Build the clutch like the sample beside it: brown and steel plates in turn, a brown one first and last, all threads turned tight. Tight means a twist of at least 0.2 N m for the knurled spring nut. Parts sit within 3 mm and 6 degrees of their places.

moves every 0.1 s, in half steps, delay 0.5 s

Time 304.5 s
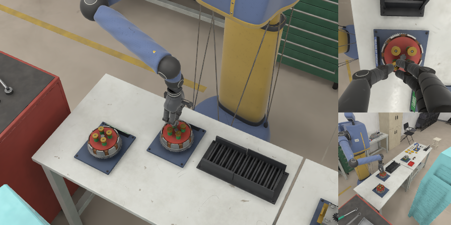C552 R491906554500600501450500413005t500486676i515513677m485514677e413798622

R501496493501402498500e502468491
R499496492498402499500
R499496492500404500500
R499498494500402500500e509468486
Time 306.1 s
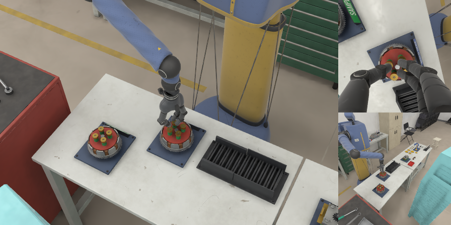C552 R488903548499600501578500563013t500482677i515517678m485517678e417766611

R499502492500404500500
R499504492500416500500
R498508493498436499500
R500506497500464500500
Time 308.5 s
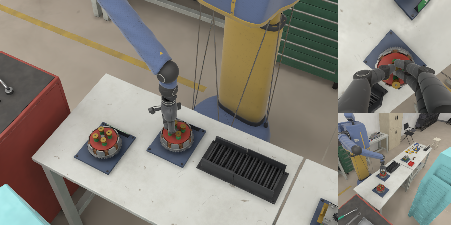C552 R485908544500600500493500600000t500490674i515508674m485513677e423758606

R500520513503600500500
R501520514503600500500t500502500i500503503m500499500
R503520515503594500500t500501500m500500501e490550518
R506520515503560500500i500504503
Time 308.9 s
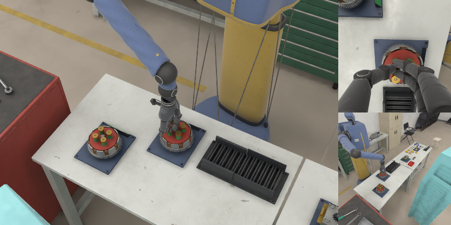C552 R485908543500600499562501579000t500492673i515505673m485509676e419768610

Rt500500501m500501501
Ri500505504m500501500
hold
R507516514t500499501i500506504m500501500
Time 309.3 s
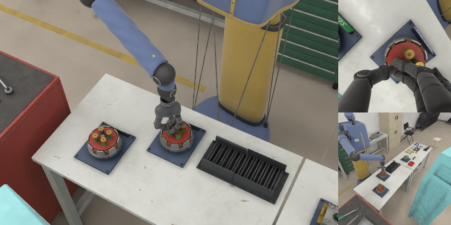C552 R484909543500600499599500517000t500493673i515503672m485507675e415777614

R507500514t500497502i500508505m500503501
R508484512501498498500t500493503i500512505m500506502
R515476510501476498500t500490503i500513505m500508502
R525476510501448498500m500508501
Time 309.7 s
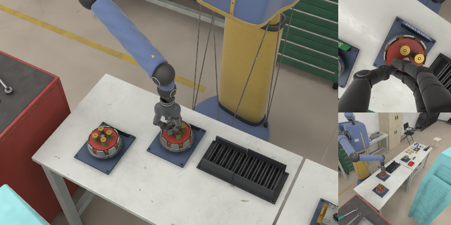C552 R484909543499600499600501491000t500492672i515503672m485508676e415779615

R526482506500424500500i500505501e510464485
R525492505500408500500m500502500e517466480
R523496504500400500500e518464478
R523498504500398500500
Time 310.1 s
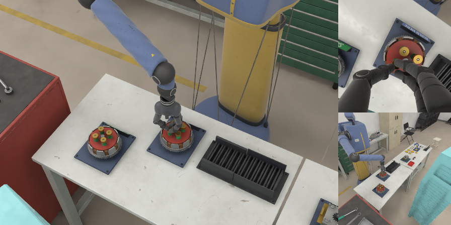C552 R484907544500600500600500494001t500487675i515511676m485512677e415778615

R525500505500396500500
R523494504500396500500e522460477
R525500505500396500500e526460475
R525500505500396500500e529464475
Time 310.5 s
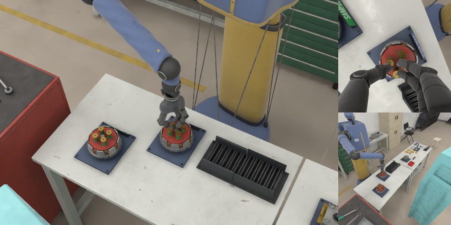C552 R489904546500600500586500551014t500481676i515517678m485518678e417771612

R525500505500400500500e526466478
R523500504500408500500e524470481
R522506505500422500500e524482481
R522512505501440498500e522490482
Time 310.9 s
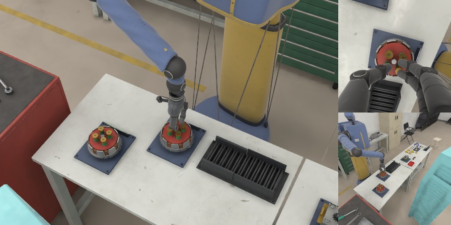C552 R494904547500600500524500597014t500481676i515518678m485518678e422763607

R514508502501466498500
hold
hold
hold
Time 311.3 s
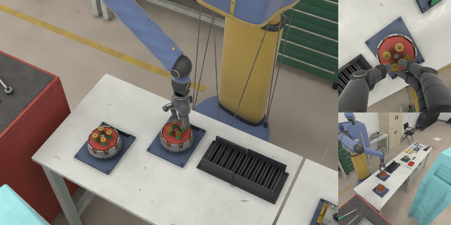C552 R499905548500600500454500589014t500481676i515518678m485518678e428755601

R502500501499500502500t500504500i500496500m500496500
Ri500495500
R503504503t500504500m500496500
R503506503500502500500t500504499i500496499m500497499
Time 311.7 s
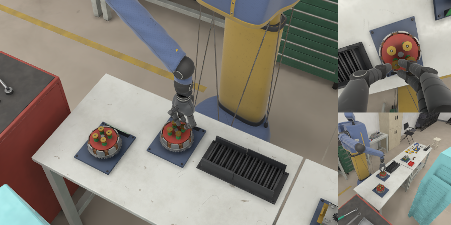C552 R501906548500600500436500577014t500481676i515518678m485518678e432753598

R503510500500516500500t500501500i500499500m500499500
R503516500500534500500t500503499i500497499m500498499
R503520497498562499500t500506497i500494498m500495498
R503526497498586499500t500507497m500494498
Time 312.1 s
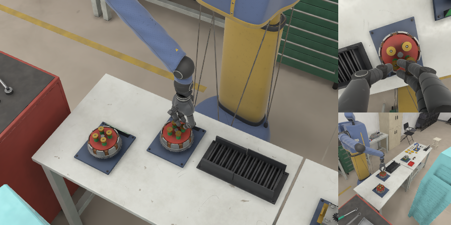C552 R501907548500600500436500577007t500485676i515514678m485515678e432753598

R503524497498596499500t500504499i500497501m500495499e478562518
R501522498501598498500t500505498i500497501m500492497e482556516
R499522502501600498500
R497522503500600500500
